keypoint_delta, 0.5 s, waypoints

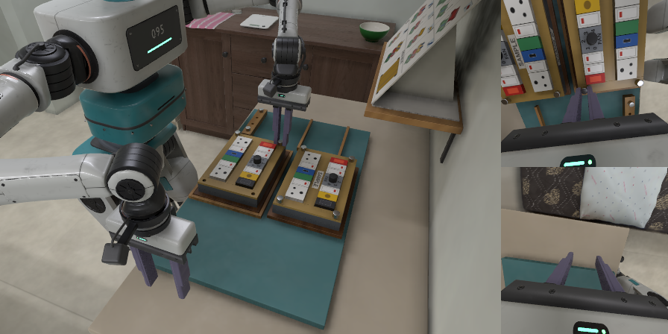R -149 558 349, 0 100 0, -93 0 37, 56. L 85 579 815, 0 100 1, -93 0 36, 14. Base. Camera 658, 0 64 77, 100 0 0

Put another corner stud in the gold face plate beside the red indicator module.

R500500500 L500501500486500505514500494 B500500500
